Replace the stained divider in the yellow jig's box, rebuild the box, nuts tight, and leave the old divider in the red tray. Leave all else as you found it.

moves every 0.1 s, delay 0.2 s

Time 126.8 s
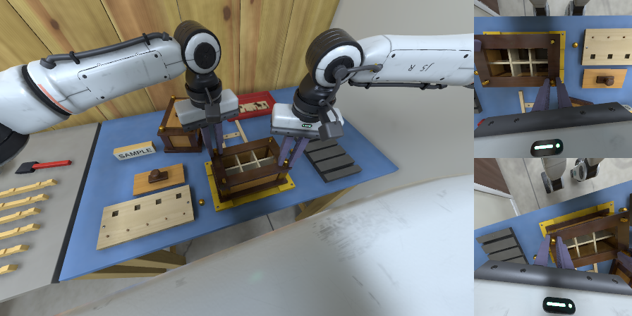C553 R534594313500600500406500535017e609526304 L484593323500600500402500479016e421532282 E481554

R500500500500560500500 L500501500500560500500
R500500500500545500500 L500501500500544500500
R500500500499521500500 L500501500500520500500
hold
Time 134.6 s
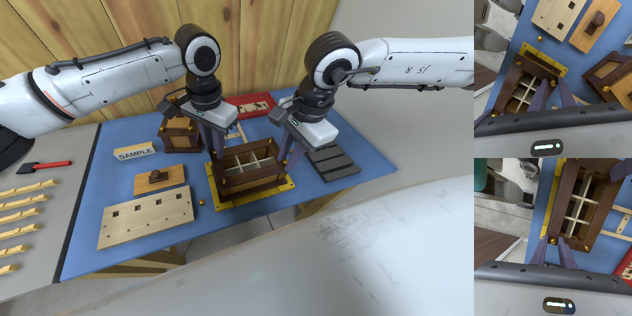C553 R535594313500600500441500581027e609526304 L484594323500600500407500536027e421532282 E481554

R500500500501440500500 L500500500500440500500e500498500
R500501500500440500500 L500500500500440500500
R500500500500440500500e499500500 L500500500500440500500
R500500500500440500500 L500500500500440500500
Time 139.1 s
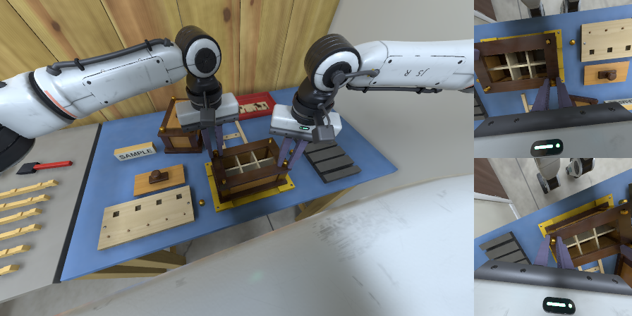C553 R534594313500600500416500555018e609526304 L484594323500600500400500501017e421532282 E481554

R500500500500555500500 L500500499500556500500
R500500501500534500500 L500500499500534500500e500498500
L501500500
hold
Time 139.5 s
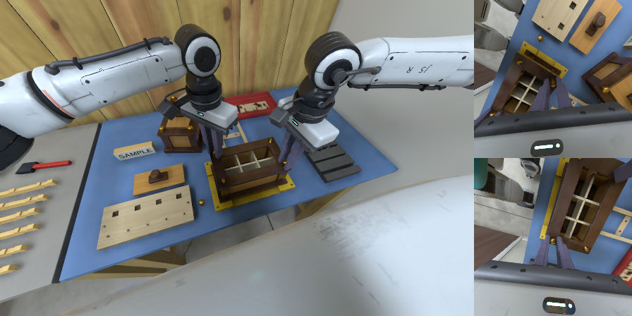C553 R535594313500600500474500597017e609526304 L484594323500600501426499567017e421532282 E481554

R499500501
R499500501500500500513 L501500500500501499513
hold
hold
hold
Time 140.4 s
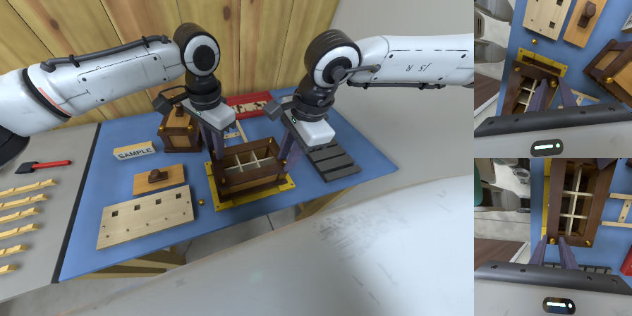C553 R534594313500600500476500597030e609526304 L484594323500600500427500569029e421532282 E481554

R500485500500479500500e500492499 L500485500500481500500
R502478501500469500500 L499477498500470500500
R504477505500461500500 L498475494499462500500
R509486516500456500500 L493481483499456500500e489487495
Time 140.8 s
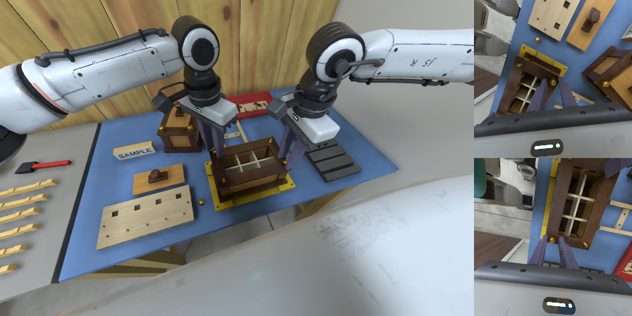C553 R535589313500600500449500586030e609524304 L484588322500600501411500546029e421529282 E481554

R515499525500452500500 L489492473500453501500
R518509528500450500500e510507492 L487503468500451501500
R518515529501448500500 L488511467499449500500
R517519529501446500500 L488519468499448500500
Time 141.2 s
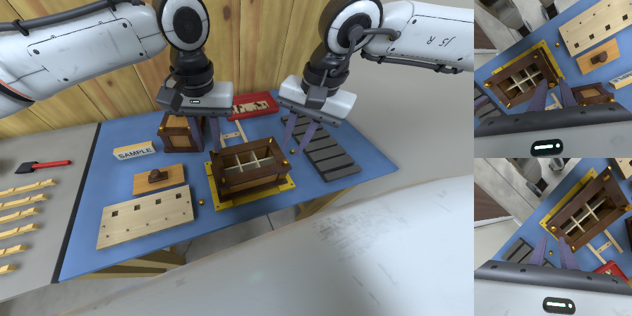C553 R540586322500600499406500533030e612525301 L480584312500600501402500479029e413526279 E481554

R517523528501444500500 L488524470499447500500
R516525528501444500500 L490528474499447500500e482511491
R515526526501445500500 L491532478499447500500e486510492
R513528522501446500500e500507500 L493534484500449500500e490514495
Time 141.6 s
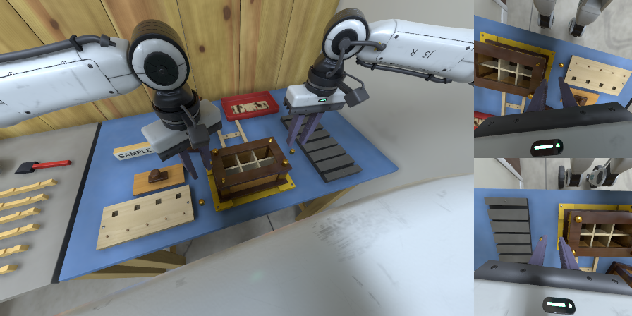C553 R547594333500600500407499463030e614529300 L475592301500600500438500422029e404530274 E481554

R511528518501449500500e500503500 L496533489500453500500e494517496
R507522512501461500500e500505501 L498525494499465500500
R504516506501475500500e499507501 L499518497499477500500
R501509502500488500500 L500508500500488500500
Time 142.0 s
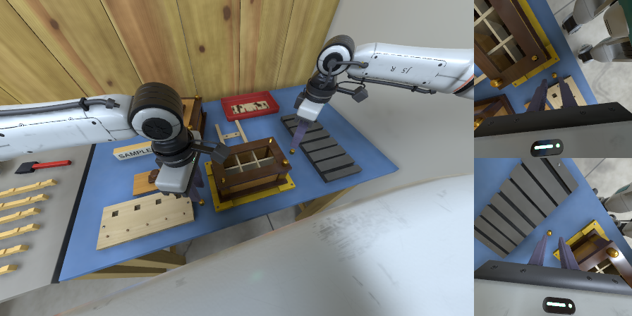C553 R552607343500600500463500407030e614532300 L473607294500600500509500400029e401536273 E481554

R500503500500496500500 L500503500
hold
hold
R501505501 L499510500
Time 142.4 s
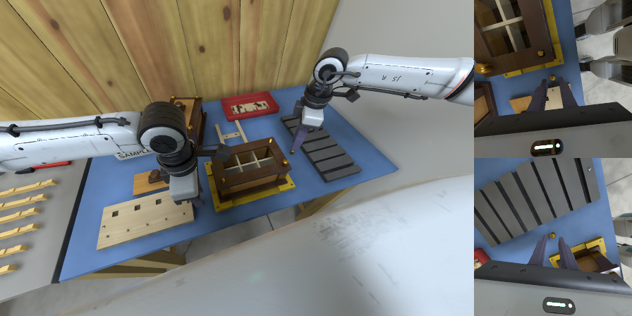C553 R553610343500600500474500403030e614533300 L473610294500600500520500402029e401538273 E481554

R502512501 L499520500
R501517501 L499524501
R500519501 L500521500
R500517500 L500513500
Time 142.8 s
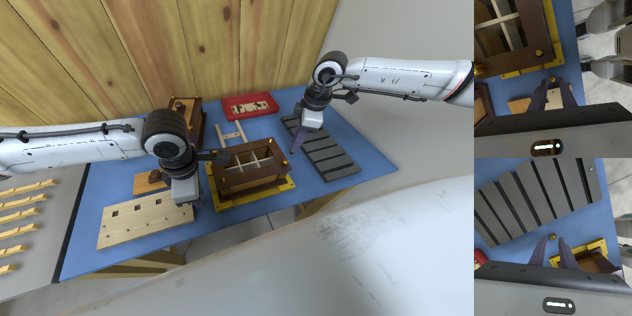C553 R553613343500600500474500404030e614535301 L473615294500600500519500402029e401541272 E481554

R501513500
R501508500 L500500500
R500503500
hold
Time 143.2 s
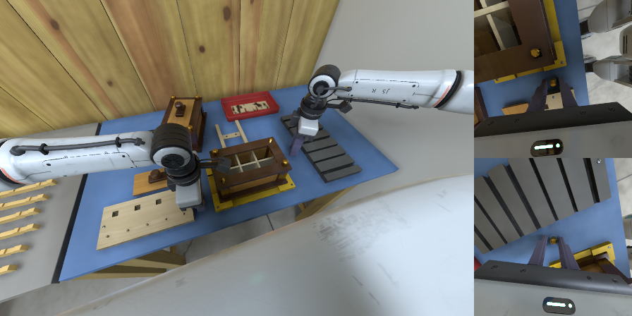C553 R553620344500600500474500404030e613536301 L473620294500600500519500402029e401543272 E481554

R499499500500500500470 L500500500500500500471
hold
R500500500
hold
hold
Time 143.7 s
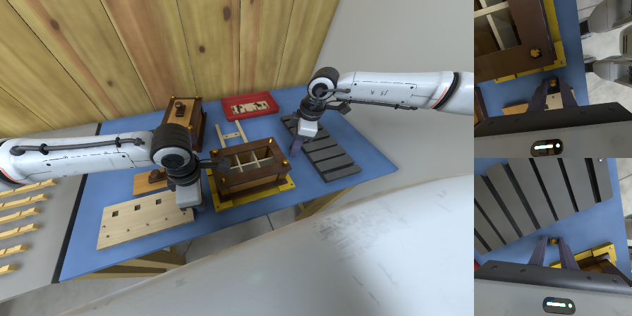C553 R553620344500600500473500404030e613536301 L473620294500600500519500402029e401543272 E481554

hold
hold
hold
R500494500500490500500 L500494500500490500500
R500486500500477500500 L500487500500478500500
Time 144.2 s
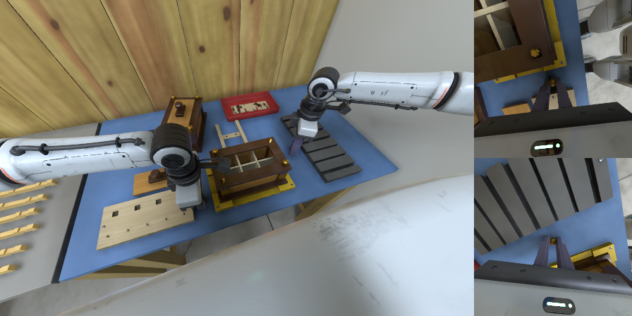C553 R553620343500600500475500403017e613536301 L473620294500600500521500402016e401543272 E481554

R498477500500463500500 L500478500500463500500
R496470499500452500500e500489500 L501471500500452500500e499486501
R491468497500445500500 L503468501500446500500
R486469495500443499500 L505468502499444500500
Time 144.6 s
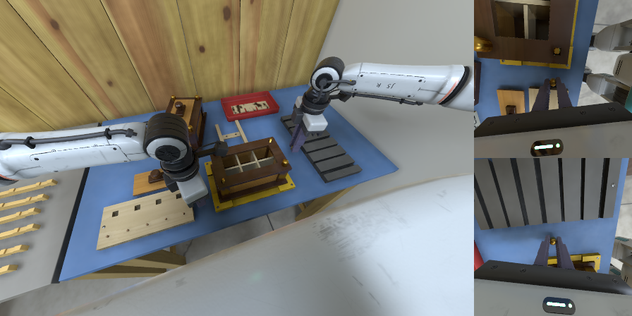C553 R552609343499600500535500406017e614534301 L473609294500600501572500431016e401540272 E481554

R482471495500442499500 L508469502499443500500
R479473495500442500500 L511469503500443500500
R478474493500443500500e487489510 L515471504500443500500e513480508
R476476492500443500500e484488512 L518473506500443500500
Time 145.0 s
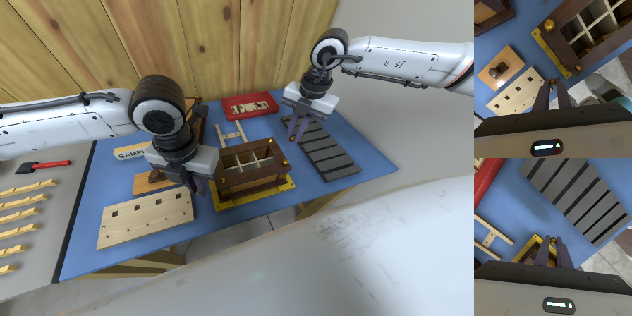C553 R545598341500600500590500456017e610530304 L476597295500600500600500498016e404534274 E481554

R474478492500442500500e483489512 L522476507500442500500
R473481492500443500500 L524481508500443500500
R474488493500447500500 L524492508500446500500
R477497494500453500500 L522502507500451499500
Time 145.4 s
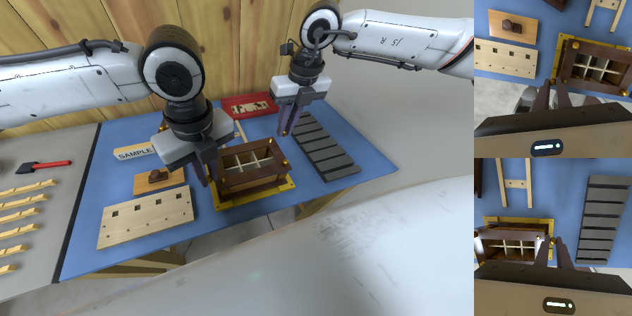C553 R532587337500600501588500548017e603525309 L487586298499600500559501581016e413525279 E481554

R486506496500464500500 L514509504501461499500
R494510498500475500500 L505511502501473500500
R499508499500486500500 L501507500500486500500
R500503500
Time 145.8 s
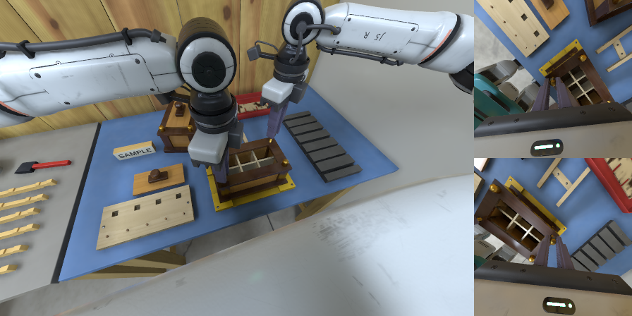C553 R527589336500600500557500582017e599526312 L491589300500600500514500599016e419525281 E481554

hold
hold
R500501500 L500502500
R500504500 L500504500
R500506500 L501505500
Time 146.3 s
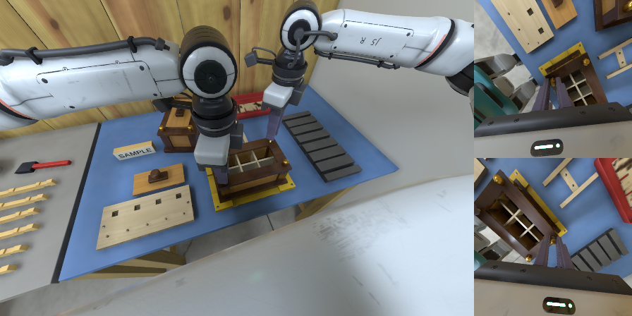C553 R527590336500600500553500585017e599527312 L491590300500600500510500600016e419526281 E481554

R500505500 L501506500
R500505500 L501506500
R500506500 L500505500
R500504500500515500500 L500504499500515500500
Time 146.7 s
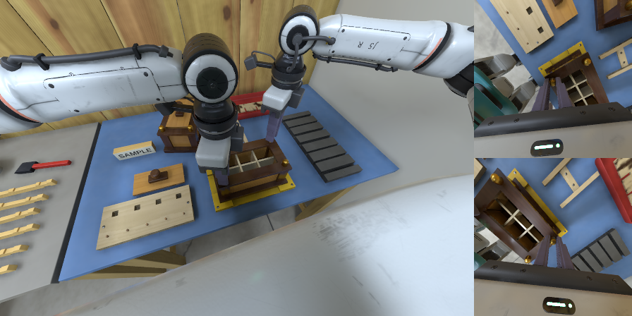C553 R527592336500600500553500585017e599528312 L492592300500600500510500599016e419527281 E481554

R500501500500539500500e500496500 L500502500500539500500e500501500
R500501501500554500500 L500501500500554500500
R500501501500558501500 L500501500500558500500
R500501500500558501500 L501501500500558500500
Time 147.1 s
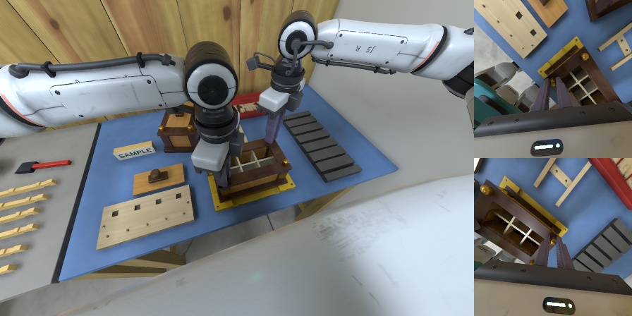C553 R527594336500600500581500559017e598527312 L492593300500600500546500589016e419528281 E481554

R500501500500558500500e500497499 L501501500500558500500e500501501
R499501500500558500500 L501501501500559499500
R499501500500558501500 L501501501500559499500
R499501500500559501500 L501501501500558500500
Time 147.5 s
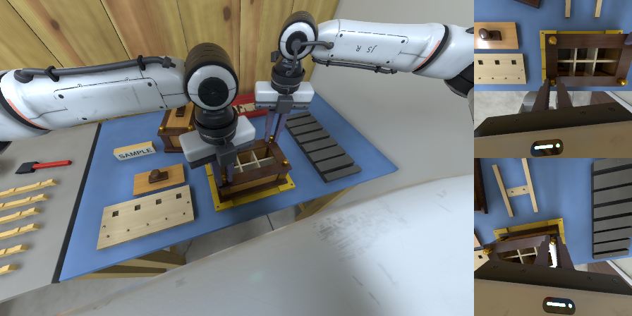C553 R527594336500600500597500476017e599527312 L492593300500600500598500522016e419529281 E481554

R499501500500559501500e501496499 L502501501500558500500
R499501500500558501500 L502501501500558499500
R499501501500558501500 L502501500500559499500
R499501501500558501500 L503501500500559499500e500501500
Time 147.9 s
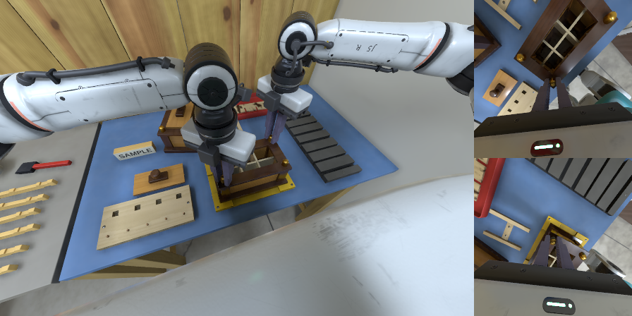C553 R528594336500600500534500406017e599526312 L491594300499600500573501431016e419531282 E481554

R499501501500559501500 L503500500500559499500
R499501501500559501500 L502500500500558499500
R499501501500558500500e501495499 L502500500499558499500
R499501501500558500500 L502500500499559500500
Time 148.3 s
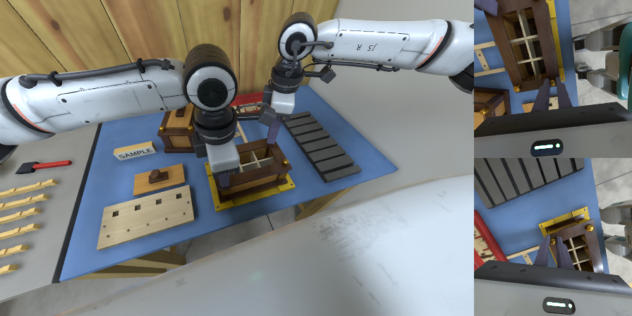C553 R527594336500600500459500409017e599526312 L491594300500600500504500400016e419532282 E481554

R499500501500559501500 L502500500500559500500e500500500
R500500501500559501500 L502500499500559499500
R500500501500558500500 L502500499499558499500
R500500501500558500500e499496500 L502500499499558500500
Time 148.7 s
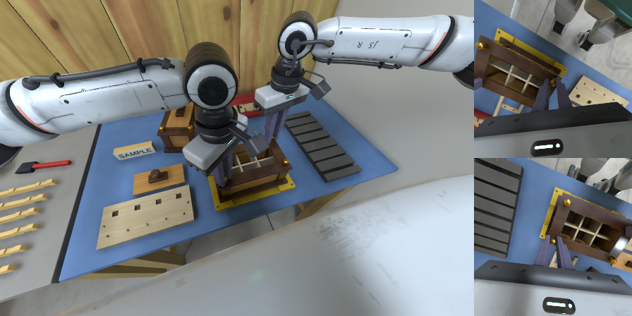C553 R527593336500600500404500473017e599524312 L491593300499600501426500433016e419532281 E481554

R500500501500559500500 L501500499500559500500
R500500501500559500500 L501500499500559499500
R500500501500558500500 L501500500499558499500e500501500
R500500501500558500500 L501500500499558500500
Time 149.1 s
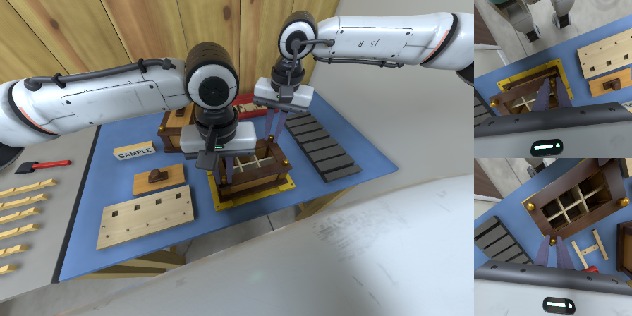C553 R527593336500600500418500557017e598523312 L492593300499600501401499514016e419534282 E481554

R500500501500559500500e501496499 L501500500500558500500
R500500501500544500500 L500500499500544499500
R500500501500520500500 L500500500499520499500
hold
